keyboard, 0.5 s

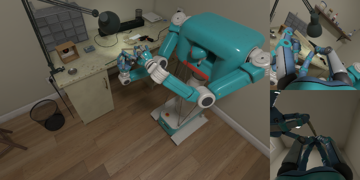R -57 481 655, 5 -99 -10, -99 -6 10, 2, tips 0 -8 122, 7 0 122, 0 7 122, -8 0 123. L 4 456 667, -54 -8 84, 16 -99 1, 4, tips 0 8 123, 75 0 122, 0 -10 122, -76 0 122. Camera 1540, 0 77 64, 100 -1 0

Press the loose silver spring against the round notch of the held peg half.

R> a1 r1 e21 j1 x2 index 1 0 0 middle 0 1 1 ring -1 0 1 L> a2 r2 w2 i1 q2 l1 x4
